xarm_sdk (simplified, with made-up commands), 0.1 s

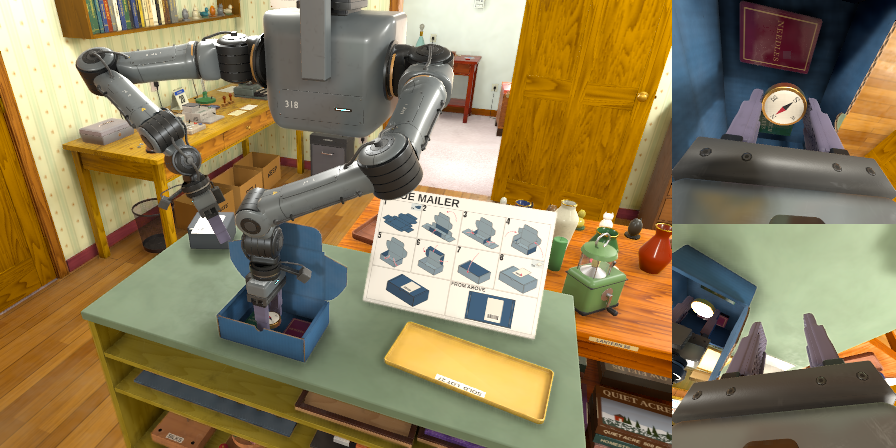R 261 -199 167, -8 34 -94, -72 -67 -18, 46. L 382 -7 48, 0 0 -100, 100 -1 0, 49. Base. Camera 1139 438 763, -82 -31 -47, -35 94 1
right.set_servo_cartesian([260.9, -198.9, 167.0, -169.0, 17.7, -43.7])
right.set_gripper_position(419)
left.set_servo_cartesian([382.3, -7.1, 48.0, -180.0, -0.1, 89.5])
left.set_gripper_position(446)
base.move(0.0, 0.0, 0.0)

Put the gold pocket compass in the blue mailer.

right.set_servo_cartesian([260.9, -198.7, 167.1, -169.0, 17.7, -43.7])
left.set_servo_cartesian([382.5, -5.3, 25.3, -180.1, 0.0, 89.3])
left.set_gripper_position(416)
